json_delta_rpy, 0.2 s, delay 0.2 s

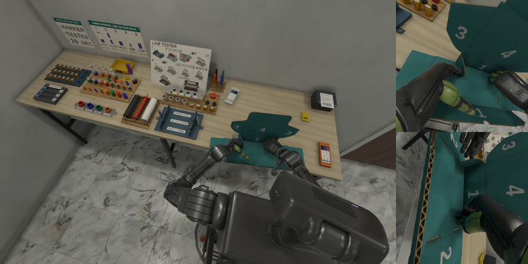R 489 -75 818, 46 -24 -85, 46 89 0, 0, tips 15 39 124, 19 50 123, 5 51 125, -12 50 122, -27 50 109. L 407 82 876, 10 -81 -57, -80 -41 44, 96, tips 15 13 123, 21 -99 126, 4 -106 125, -13 -107 122, -28 -103 103. Base. Camera -34 202 1783, 47 15 -87, 27 -96 -2

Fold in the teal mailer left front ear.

{"left": {"position": {"x": -16.0, "y": 26.5, "z": 3.5}, "rotation": {"roll": -3.0, "pitch": 1.8, "yaw": 0.3}, "grip": 0.99}}
